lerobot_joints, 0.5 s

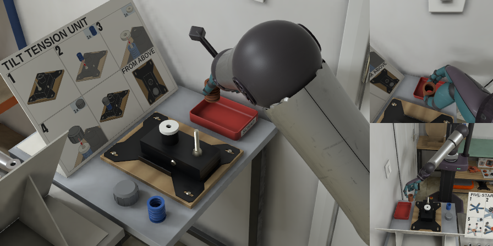R joints -10 44 -41 93 -9 9 98, 652 -262 153, 59 2 -81, 3 -100 0, 30, tips 15 22 124, 24 66 125, 7 67 126, -10 41 57, -22 41 51. Torso joints 642. Camera 52 450 819, 54 -55 -64, -74 -67 -6
{"j1.pos": -10.2, "j2.pos": 43.9, "j3.pos": -41.3, "j4.pos": 93.1, "j5.pos": -9.4, "j6.pos": 8.8, "j7.pos": 98.3, "grip.pos": 31, "thumb_x.pos": 14.7, "thumb_y.pos": 21.7, "thumb_z.pos": 124.3, "index_x.pos": 24.0, "index_y.pos": 66.4, "index_z.pos": 125.4, "middle_x.pos": 6.6, "middle_y.pos": 67.3, "middle_z.pos": 125.6, "ring_x.pos": -10.1, "ring_y.pos": 41.1, "ring_z.pos": 56.7, "little_x.pos": -21.6, "little_y.pos": 41.1, "little_z.pos": 51.4, "t1.pos": 641.6}

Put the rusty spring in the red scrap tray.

{"j1.pos": -7.5, "j2.pos": 63.1, "j3.pos": -45.8, "j4.pos": 78.7, "j5.pos": -4.7, "j6.pos": 16.0, "j7.pos": 113.7, "grip.pos": 16, "thumb_x.pos": 16.0, "thumb_y.pos": 39.6, "thumb_z.pos": 120.4, "index_x.pos": 23.0, "index_y.pos": 59.0, "index_z.pos": 123.4, "middle_x.pos": 6.1, "middle_y.pos": 57.6, "middle_z.pos": 122.4, "ring_x.pos": -10.0, "ring_y.pos": 42.6, "ring_z.pos": 56.0, "little_x.pos": -21.4, "little_y.pos": 41.9, "little_z.pos": 50.7, "t1.pos": 641.7}
